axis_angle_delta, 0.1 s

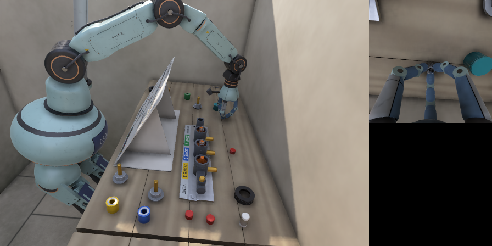R 566 185 23, 0 0 -100, 42 91 0, 13, tips 0 -15 146, 13 8 145, -12 7 145. Base. Camera 370 -713 521, 1 85 -53, 100 4 8

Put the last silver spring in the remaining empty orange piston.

position: -0.6 -1.7 2.0; gripper: 0.0; thumb: 0.0 0.9 -0.4; index: -1.2 -0.7 -0.6; middle: 1.1 -0.7 -0.6
